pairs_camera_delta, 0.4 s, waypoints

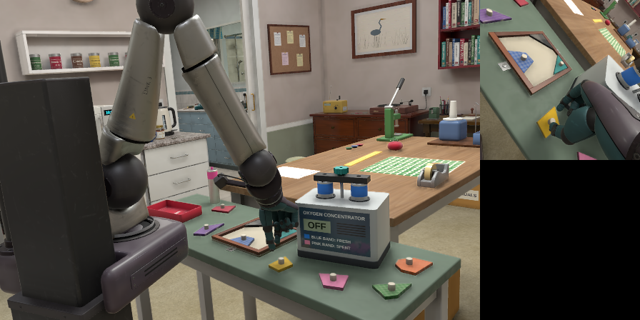R 82 194 991, 7 98 19, 40 -21 89, 12, tips 15 28 124, 15 67 125, 6 43 74, -10 40 66, -21 40 59. Camera 451, -8 -98 -19

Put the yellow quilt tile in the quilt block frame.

position x=+14 y=+37 z=+6 rotation rx=-0.2 ry=+0.1 rz=-0.1 grip=+1 thumb thumb_x=+0 thumb_y=+0 thumb_z=+0 index index_x=+0 index_y=+0 index_z=+0 middle middle_x=+0 middle_y=+0 middle_z=+0 little little_x=-1 little_y=+0 little_z=-1
